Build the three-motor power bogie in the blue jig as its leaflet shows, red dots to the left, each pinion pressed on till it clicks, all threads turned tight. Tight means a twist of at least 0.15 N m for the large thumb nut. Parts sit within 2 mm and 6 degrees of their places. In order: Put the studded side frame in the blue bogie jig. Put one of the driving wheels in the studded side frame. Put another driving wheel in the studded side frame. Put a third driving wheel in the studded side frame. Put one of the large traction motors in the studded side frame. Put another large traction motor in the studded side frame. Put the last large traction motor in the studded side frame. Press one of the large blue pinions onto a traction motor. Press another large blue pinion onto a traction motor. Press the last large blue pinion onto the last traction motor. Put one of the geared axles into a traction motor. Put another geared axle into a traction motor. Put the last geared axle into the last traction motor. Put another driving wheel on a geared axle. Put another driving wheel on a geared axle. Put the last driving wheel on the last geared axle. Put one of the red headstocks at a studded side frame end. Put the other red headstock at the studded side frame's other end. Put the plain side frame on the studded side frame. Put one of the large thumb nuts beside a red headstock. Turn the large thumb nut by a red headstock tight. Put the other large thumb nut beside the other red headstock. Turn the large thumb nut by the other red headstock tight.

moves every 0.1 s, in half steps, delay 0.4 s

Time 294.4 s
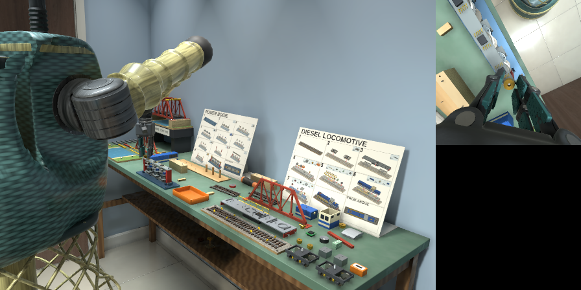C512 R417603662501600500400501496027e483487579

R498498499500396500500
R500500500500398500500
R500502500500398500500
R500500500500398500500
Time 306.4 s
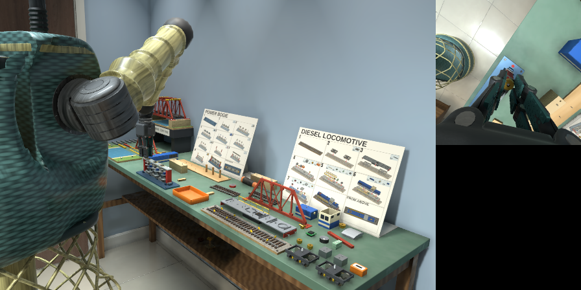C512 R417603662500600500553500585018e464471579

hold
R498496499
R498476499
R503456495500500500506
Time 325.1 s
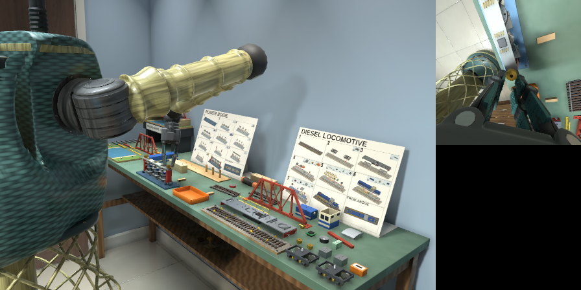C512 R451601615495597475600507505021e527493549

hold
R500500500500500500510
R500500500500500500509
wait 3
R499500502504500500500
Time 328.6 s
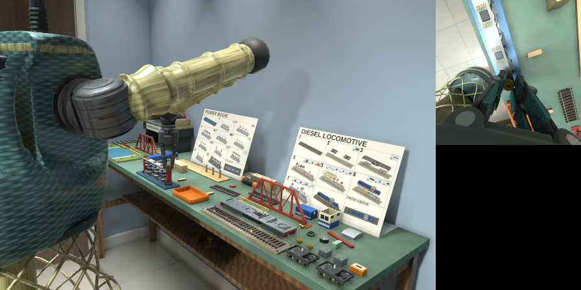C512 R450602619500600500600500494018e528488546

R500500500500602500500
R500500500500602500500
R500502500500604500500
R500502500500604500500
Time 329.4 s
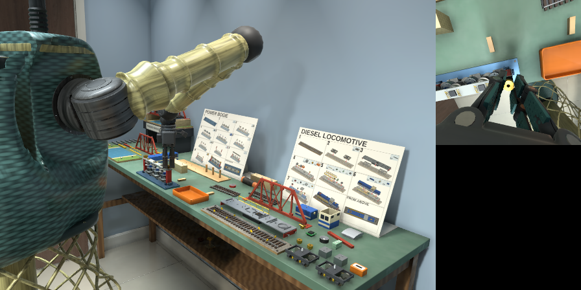C512 R450603619500600500486500401018e522478548

R500502500500606500500e465464510
R500502500500606500500
R498502499500608500500
R500502500498608499500
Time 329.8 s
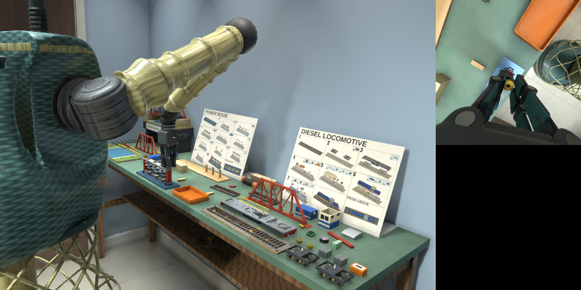C512 R450603619500600500420500440018e516471550

R500502500498608499500
R498502499500608500500e441454515
R498502499501610498500
R498502499498614499500
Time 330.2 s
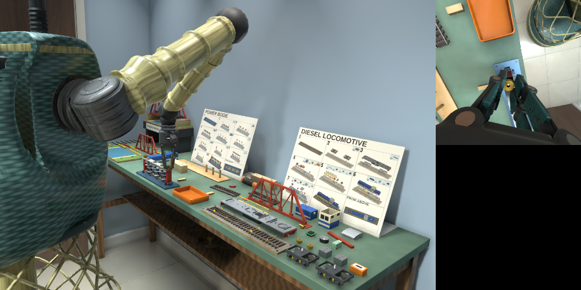C512 R450603619500600500402500517018e508463552

R500502500498618499500
R500502500498618499500e417456517
R500502500500618500500
R497502501499618497500
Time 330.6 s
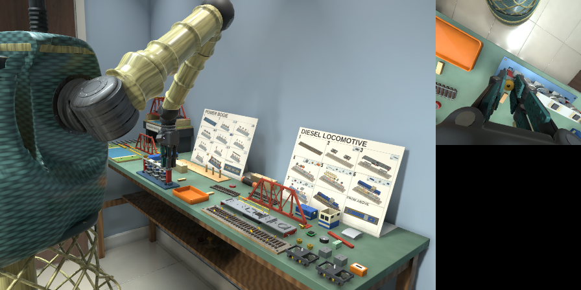C512 R450603619499600500448500586018e495453554

R497502501498614499500
R499502502500576500500
R500502500500530500500
hold
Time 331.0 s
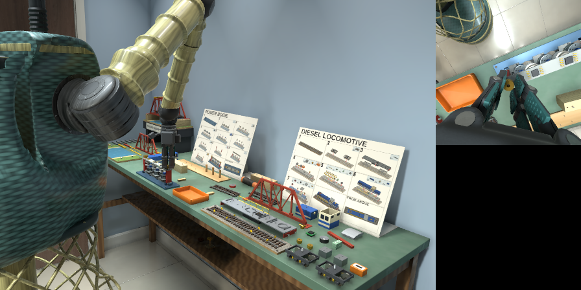C512 R450603619500600500524500597018e478445558

hold
R500500500500500500500
hold
hold
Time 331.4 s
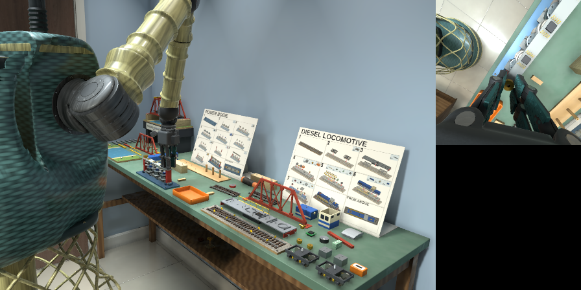C512 R450603619500600500556500583018e471442559

hold
R500500500500448500510
R500502500500398500509
R500502500500382500500
R500500500500384500500e577536487
R497498501500382500500
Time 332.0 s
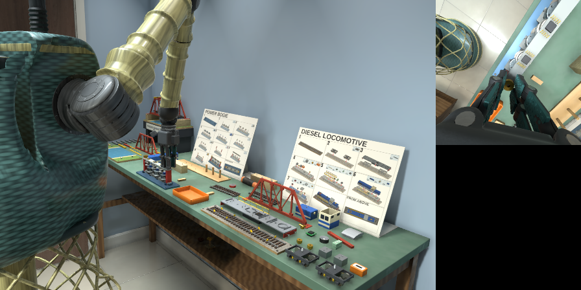C512 R450603619500600500543500590023e474443558

R497500501500382500500
R502502501500384500500e570544487
R503500499500388500500
R498498499500390500500
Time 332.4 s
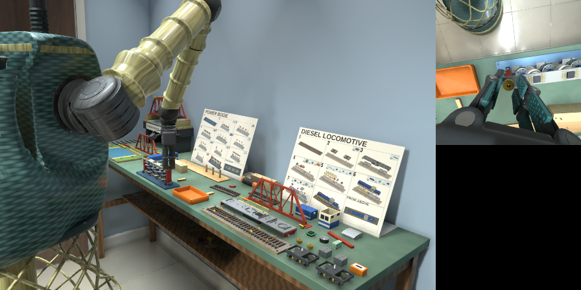C512 R450603619500600500457500590027e492452555

R498500499500392500500
R500502500500394500500e544540491
R500502500500394500500
R500500500500394500500
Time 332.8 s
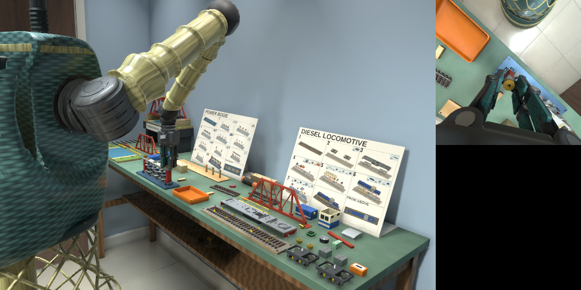C512 R450603619501600500401501515027e506461552

R498500499499394502500
R500500500499398502500e526530492
R500500500500398500500
R497498501500398500500
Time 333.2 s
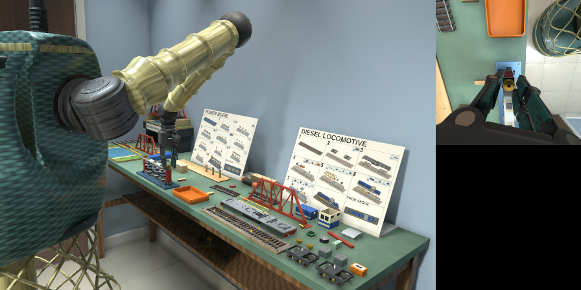C512 R450603619500600500421500439027e515470550

R498500499500398500500
R500500500500396500500
R500500500500398500500
R499498502500398500500
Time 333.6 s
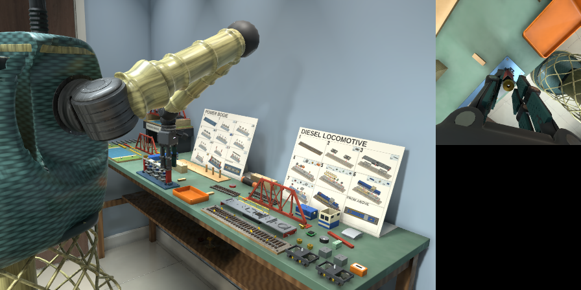C512 R450603619500600500476500403027e521477549

R500500500500398500500
R500500500500398500500
R500500500500398500500
R498500499500396500500
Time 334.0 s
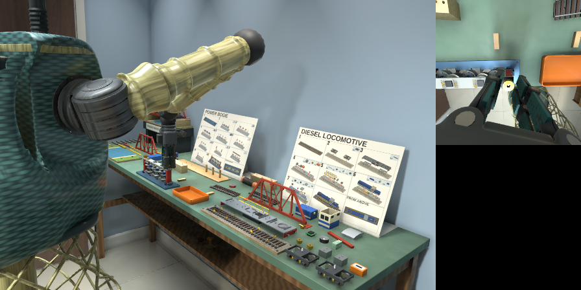C512 R450603619500600500551500414027e525483547

R498500499500400500488
R500500500500460500500
R500500500500542500500
R500500500500590500500
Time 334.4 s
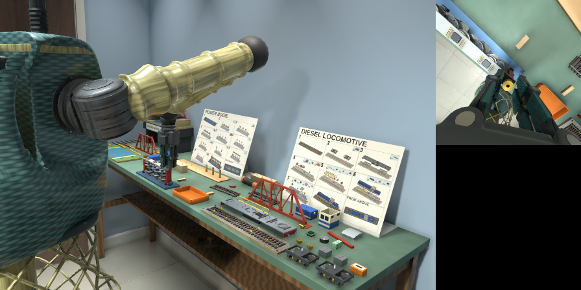C512 R450603619500600500599500485027e528488546

R498500499500602500500
R498500499500602500500
R500500500500602500500
R500500500500604500500
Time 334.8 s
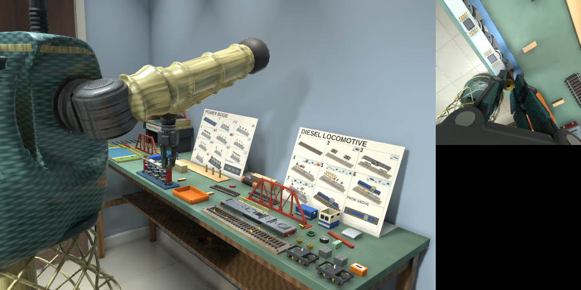C512 R450603619500600500593500463018e528487546

R500500500500604500500e480470507
R500500500500602500500
R500500500500602500500
R499500502500602500500
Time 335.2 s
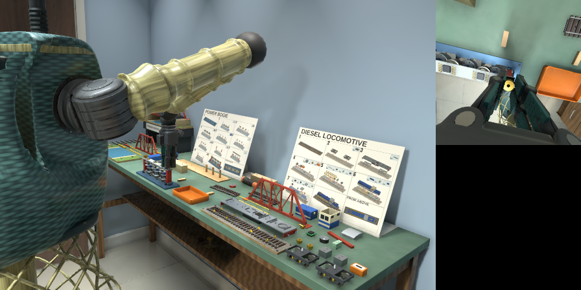C512 R450603619500600500540500408018e525483547

R500500500500604500500
R498500499500604500500
R498500499500602500500
R499500502500604500500
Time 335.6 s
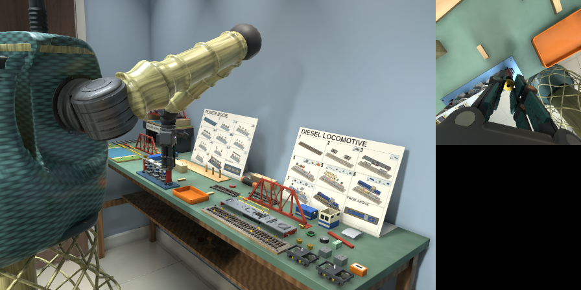C512 R450603619500600500455500411018e520476549

R499500502500606500500e462460510
R500500500500606500500
R500500500498608499500
R500500500500608500500
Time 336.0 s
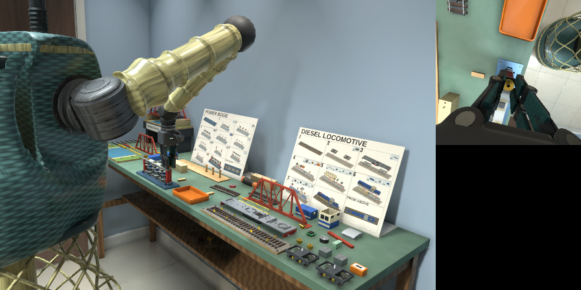C512 R450603619500600500409500460018e515470550

R500500500500610500500e444454514
R498500499500614500500
R497500501498616499500
R497500501498616499500
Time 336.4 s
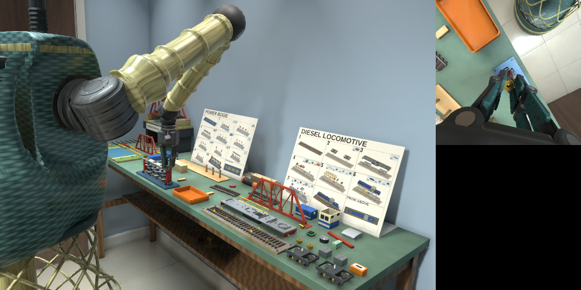C512 R450603619499600500412499548018e506461552

R500500500500616500500e416456514
R500500500500618500500
R498500499498618499500
R499500502498596499500
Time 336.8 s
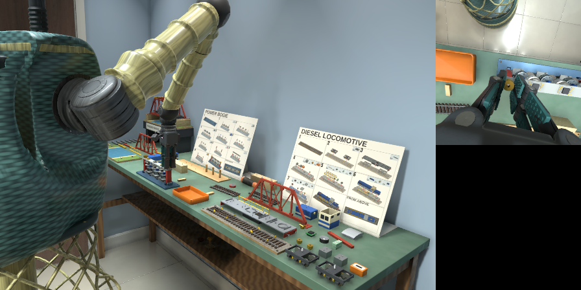C512 R450603619499600500471500596018e492451555

R499500502499548497500
hold
R500498500500500500500
hold
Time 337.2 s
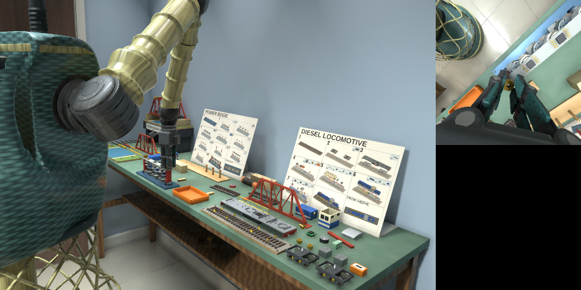C512 R450603619500600500554500584018e475444558

hold
R498500499500450500510
R498500499500400500508
R502500501500382500500
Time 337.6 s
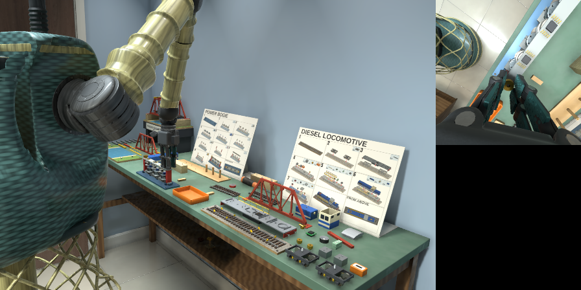C512 R450603619500600500556500583018e473443558

R502500501500382500500e584540486
R498500499500384500500
R498500499500382500500e575546486
R500500500499384502500
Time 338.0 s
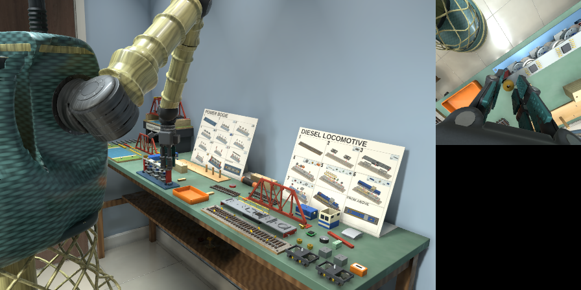C512 R450603619500600500488500599026e485448556

R502500501499388502500e560544488
R500500500500390500500
R498500499500392500500
R498500499500392500500
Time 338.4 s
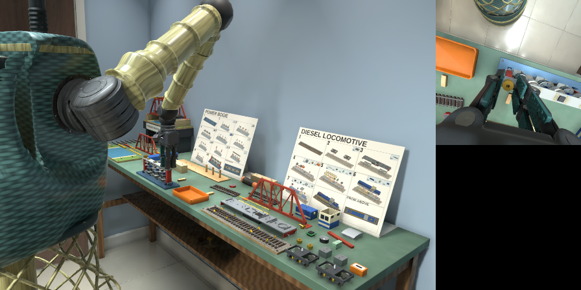C512 R450603619500600500422500563026e502458553

R500500500500392500500
R500502500500396500500
R500500500500396500500
R498500499500398500500
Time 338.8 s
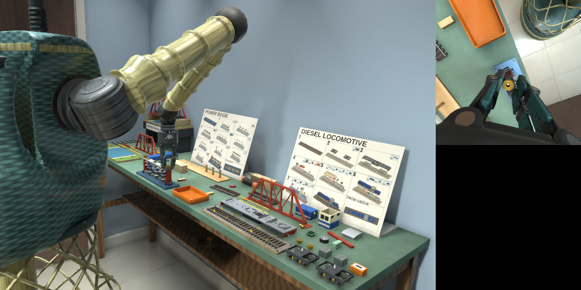C512 R450603619500600500401500485026e512467551

R500500500500398500500
R500500500500398500500e517524494
R499500502500396500500
R498500499500396500500
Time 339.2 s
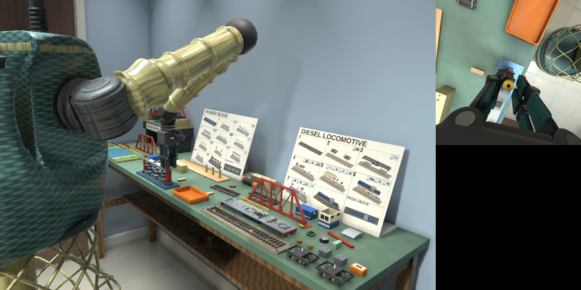C512 R450603619500600500441500419026e519475549

R500500500500398500500
R500500500500398500500
R500500500498398499500
R497498501500398500500
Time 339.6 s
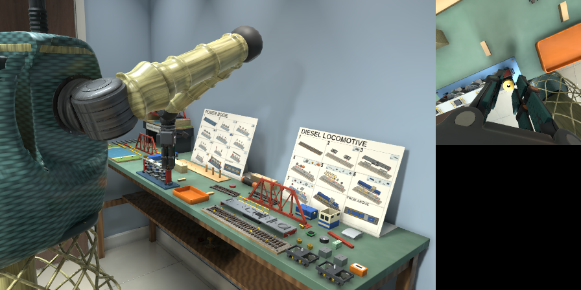C512 R450603619500600500525500403026e524481548

R500500500500398500500
R500500500500398500500
R500500500500400500489
R498500499500458500500
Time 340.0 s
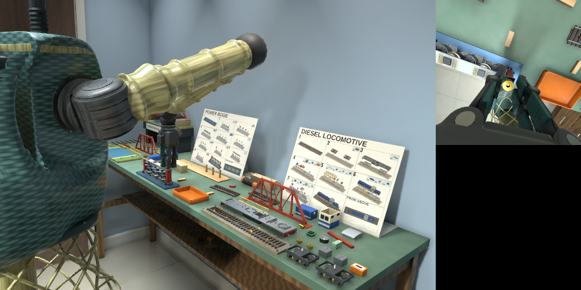C512 R450603619500600500580500440026e527486547

R498500499500542500500
R500498500500590500500
R500498500500602500500
R500498500500604500500
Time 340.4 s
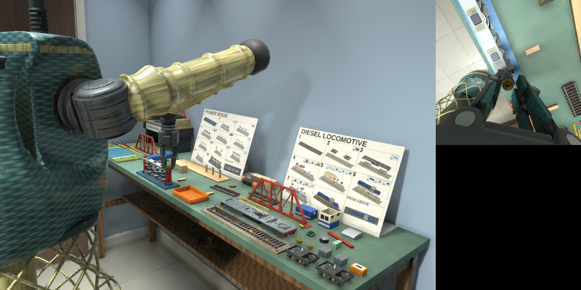C512 R450603619500600500599500490019e529489546

R498498499500604500500
R497498501500602500500
R499498502500602500500
R500498500500602500500
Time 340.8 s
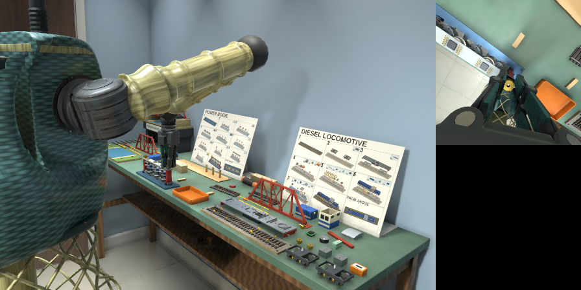C512 R450603619500600500572500430018e527485547

R500498500500602500500
R498498499500604500500
R500498500500604500500
R500498500500602500500e473466507
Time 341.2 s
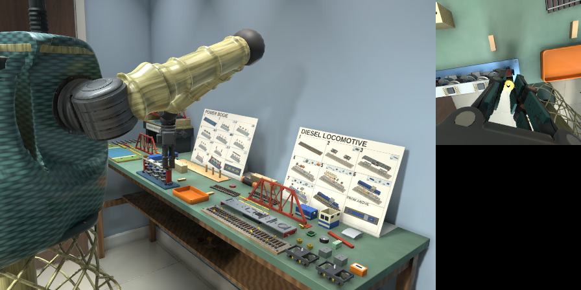C512 R450603619500600500502500400018e523480548

R500498500500602500500
R498498499500604500500
R500498500500606500500
R500498500500608500500
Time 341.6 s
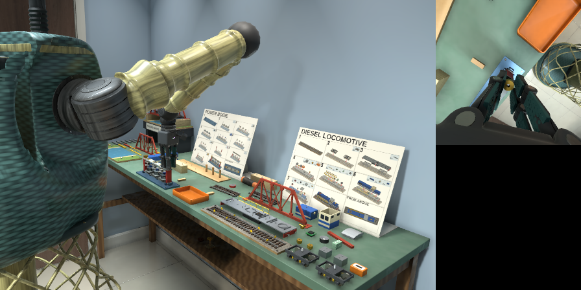C512 R450603619500600500425500434018e519474549

R500498500500608500500e456458512
R498498499500608500500
R498498499498610499500
R498498499498612499500
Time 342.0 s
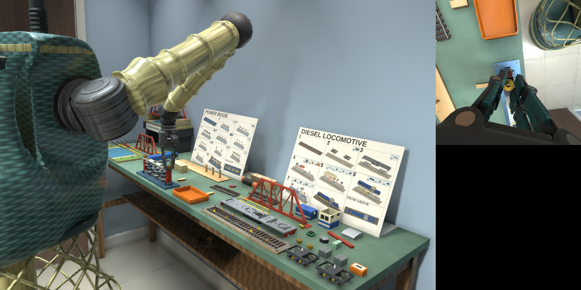C512 R450603619500600500400500499018e512467551

R500498500500616500500e432452514
R500498500500618500500
R497498501498618499500
R499498502498618499500
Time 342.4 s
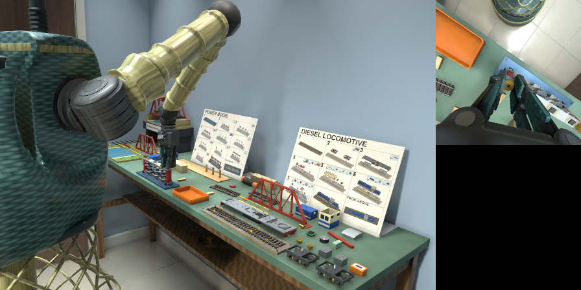C512 R450603619500600500432500574018e501457553

R500498500499618497500e408458516
R500498500501594498500
R498498499500548500500
hold
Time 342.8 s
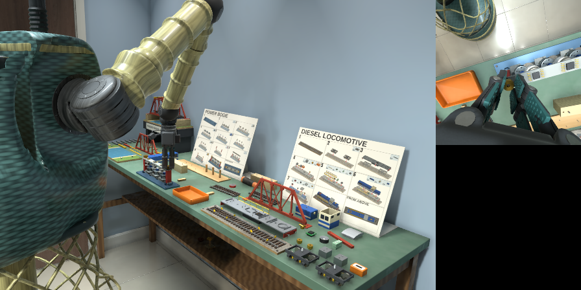C512 R450603619499600500515500599018e485448557

R500500500500500500500
hold
hold
R500498500500450500510
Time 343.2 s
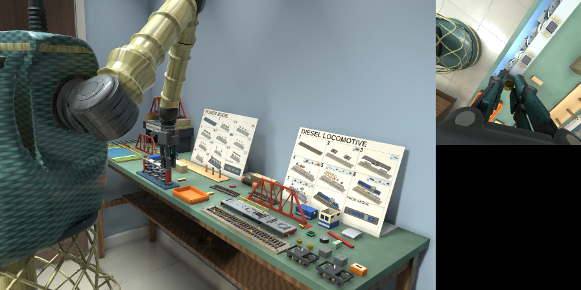C512 R450603619500600500556500583018e476444558

R500498500500400500508
R500500500500382500500e581538487
R500500500500382500500
R499500502500382500500
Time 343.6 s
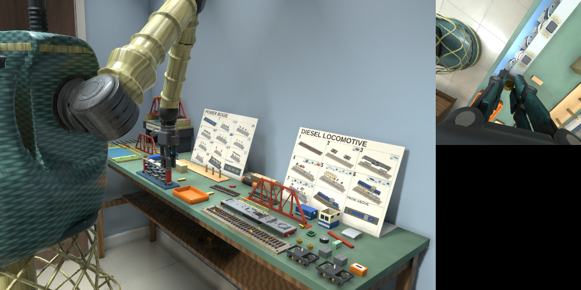C512 R450603619500600500543500590019e479445558

R500500500500382500500e571546485
R501500498500386500500
R498500499500388500500
R499500502500390500500
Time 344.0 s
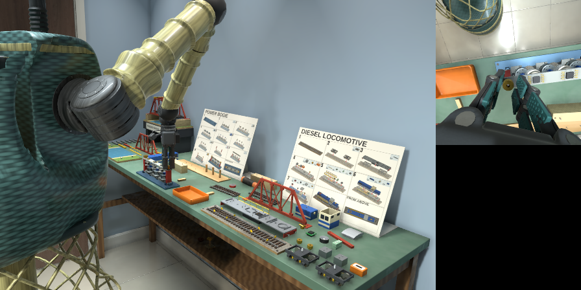C512 R450603619500600500456500590026e497454555

R500500500500392500500
R500500500500392500500e537536491
R500500500500392500500
R498500499500394500500
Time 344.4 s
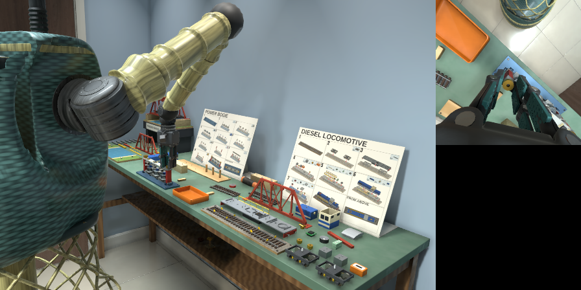C512 R450603619500600500403500526026e509464552

R500500500500396500500
R500500500500398500500
R500500500500398500500
R498500499500398500500
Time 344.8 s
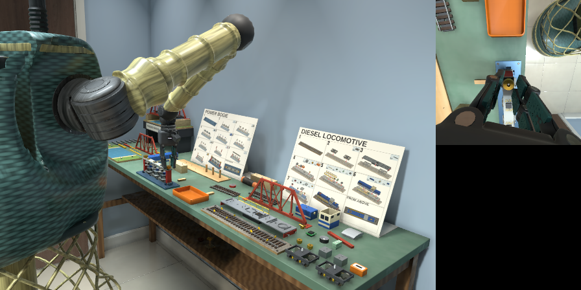C512 R450603619500600500421500439026e517472550

R497500501500398500500
R500500500498398499500
R500500500500396500500
R500500500500396500500
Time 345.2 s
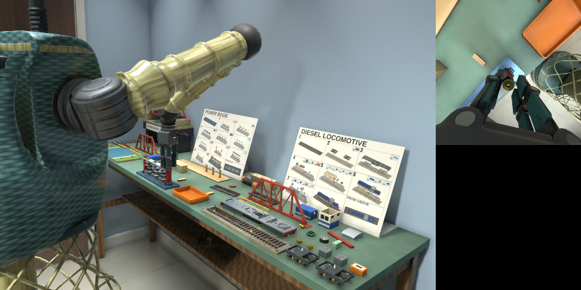C512 R450603619500600500486500401026e523479548

R500500500500398500500
R500500500500398500500
R498500499500398500500
R498498499500398500500
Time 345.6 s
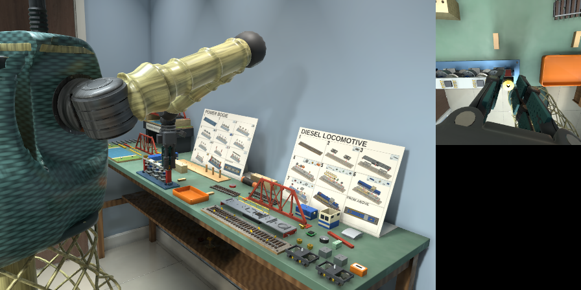C512 R450603619500600500552500415026e526485547

R500500500500400500489
R499500502500460500500
R500500500500542500500
R500500500500590500500
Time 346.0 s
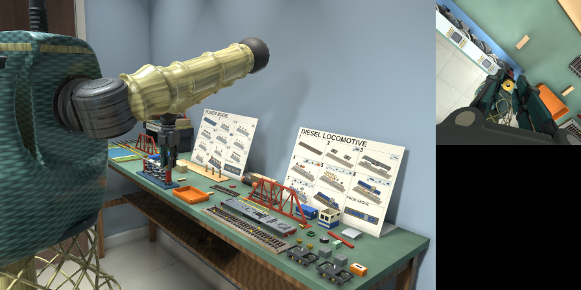C512 R450603619500600500597500475026e529489546

R500500500500602500500
R500500500500604500500
R500500500500602500500
R500500500500602500500
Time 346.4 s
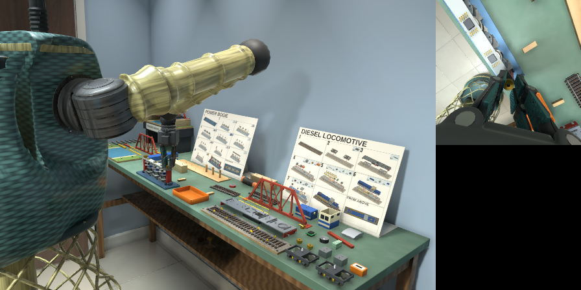C512 R450603619500600500589500454018e528488546

R500500500500604500500
R500500500498602499500
R500500500498602499500
R498500499500604500500
